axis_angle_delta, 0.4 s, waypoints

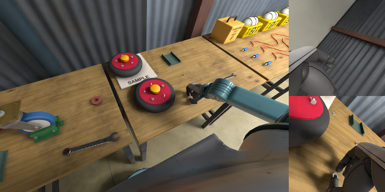R 368 -412 1, 0 0 -100, 96 -27 0, 6, tips 17 32 107, 18 62 108, 6 44 74. L 434 438 631, 100 -9 2, -8 -96 -26, 96, tips 15 12 123, 21 -106 124, 4 -106 125. Base. Head -25 54. Camera 134 -31 535, 53 -25 -81, -42 -91 0

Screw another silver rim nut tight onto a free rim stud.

right position: 0.0 0.0 -0.3; gripper: 0.1; thumb: 0.0 0.2 0.0; index: 0.1 -0.5 0.0; middle: 0.0 -0.1 0.0
left position: 0.0 0.0 0.0
